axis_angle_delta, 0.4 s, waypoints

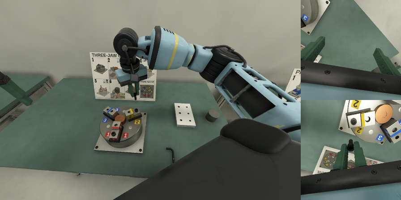R 527 -120 198, 1 0 -100, -5 100 0, 15. L 514 252 303, -1 0 -100, 0 100 0, 110. Base. Head -26 46. Camera 189 -35 506, 63 -30 -72, -44 -90 0

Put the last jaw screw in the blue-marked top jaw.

right position: 2.6 11.2 -0.4; rotation: 0.00 -0.01 1.00 35.9; gripper: 0.0
left position: 0.0 0.0 0.0; rotation: 0.22 -0.97 -0.12 0.5
base: 0.0 0.0 0.0
head: 0.1 -0.1
